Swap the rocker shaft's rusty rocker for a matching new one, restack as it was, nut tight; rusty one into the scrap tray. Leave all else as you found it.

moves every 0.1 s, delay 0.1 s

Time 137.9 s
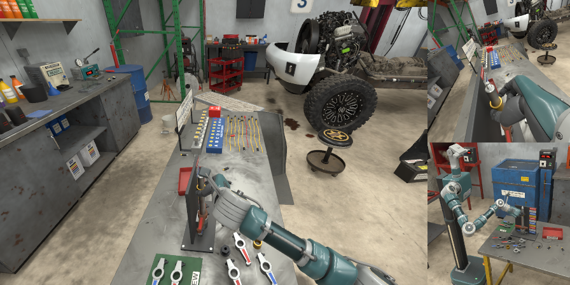C533 R489613364434565539551500586015t514525624i515566625m507545563r490542556l478541551e577613287

R499445499e497477520
R504450497e500478516
R511461495500500500500e507482509
R525479492e522490494
R538497489e534497479
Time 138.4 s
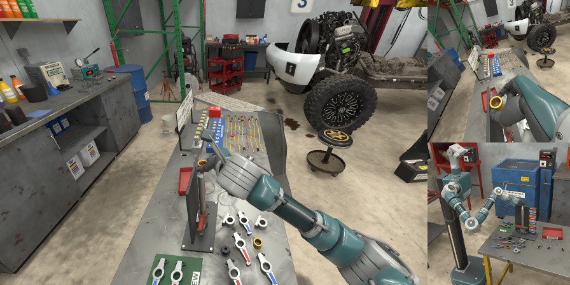C533 R495594362434565539551500586016t515525624i515566625m507545562r490543556l478541551e581603292

R544515487e541502466
R542527488e541504460
R537536490e536505458
R532542491e530505458
R530544491e526502459
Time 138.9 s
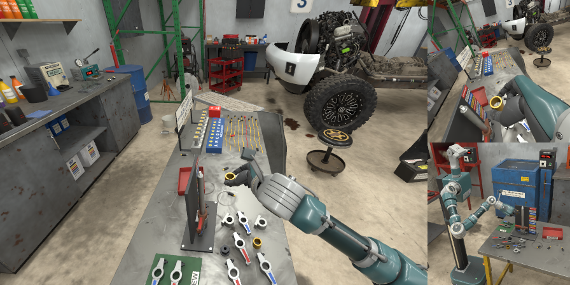C533 R517611357434565539551500586015t515525624i515566625m507545562r490543556l478541551e600605272

R530545491e523500461
R530546492e520498464
R530546492e517497467
R529545491e514496470
R530545491
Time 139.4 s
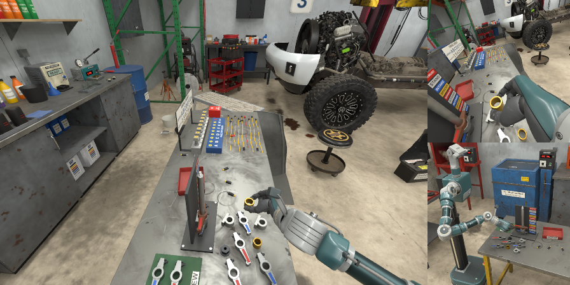C533 R534636353434564539551500586015t515525624i515566625m507545562r490543556l478541551e609604254

R530545492
R530544492
R529544492
R528545492
R522546493
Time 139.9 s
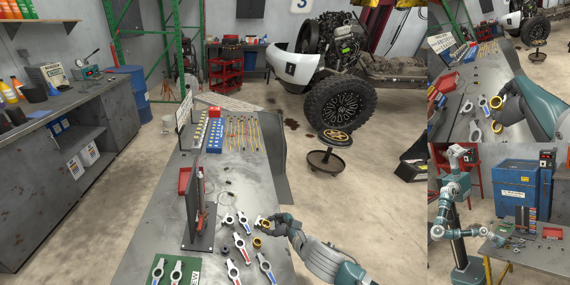C533 R548658349434564539551500586015t515525624i515566625m507545562r490543556l478541551e611606242

R514544495
R506534497
R501522499e492510500
R499510499e497504502
Re499501501
